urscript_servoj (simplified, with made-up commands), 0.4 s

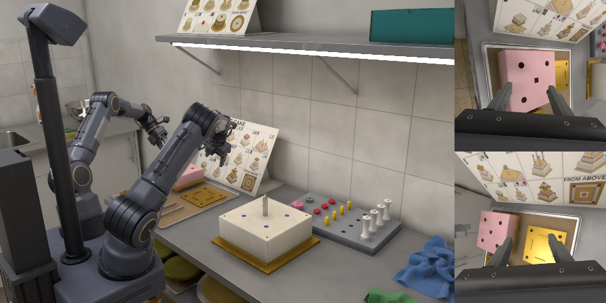R joints -18 55 14 65 -12 43 19, 618 116 172, 27 50 -82, 25 -86 -44, 64. L joints 20 46 -20 54 35 82 -47, 585 395 137, 21 -57 -79, -15 -82 55, 64. Torso joints 530. Base. Camera -377 -1096 749, 62 71 -33, 74 -67 -3
right: servoj([-0.3208, 0.9576, 0.2450, 1.1281, -0.2176, 0.7444, 0.3270])
right: rq_move(106)
left: servoj([0.3573, 0.8066, -0.3556, 0.9466, 0.6094, 1.4237, -0.8223])
left: rq_move(106)
set_torso([0.530])
set_base([0.000, 0.000, 0.0000])

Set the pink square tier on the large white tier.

right: servoj([-0.4646, 1.1501, 0.2332, 0.9001, -0.1740, 0.7808, 0.4642])
left: servoj([0.3561, 0.8046, -0.3557, 0.9518, 0.6088, 1.4204, -0.8233])
